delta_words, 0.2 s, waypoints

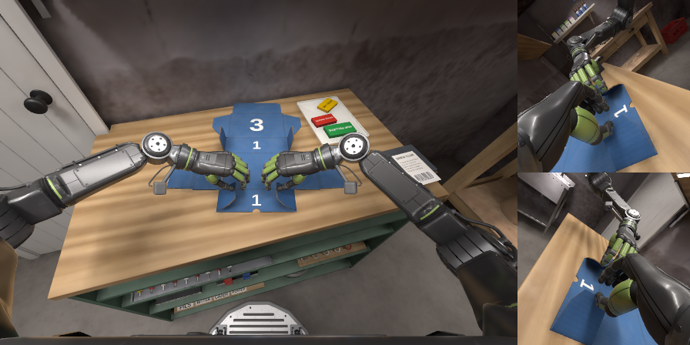R 47 497 339, -41 91 -1, -91 -41 0, 19, tips 15 34 121, 21 66 124, 4 70 124, -12 73 122, -28 75 109. L -63 498 341, 40 91 0, -91 40 0, 21, tips 15 -32 122, 21 -65 124, 4 -70 125, -12 -72 122, -28 -74 110. Base. Head 0 52. Camera 559, 0 79 62, 100 0 0

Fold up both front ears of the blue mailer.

R right 4 down 28 near 2 tipleft 1 open 13t499486504i500505501m500500501r500498500l500498500 L left 6 down 28 near 2 tipright 1 open 12t499511503i500495501m500499500r500501500l500501500 B500500500 E500500
